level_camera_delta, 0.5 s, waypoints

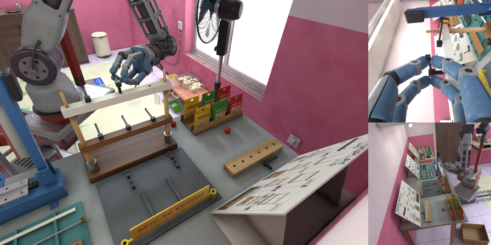R -177 258 521, -42 0 -91, 1 100 0, 0, tips 18 -8 147, 18 9 147, -18 7 146, -18 -5 146. Base. Camera 572, 1 64 77, 100 -1 0

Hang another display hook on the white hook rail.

R500506501497498497499t500504498i500494498m500496499r500504499 B500500500
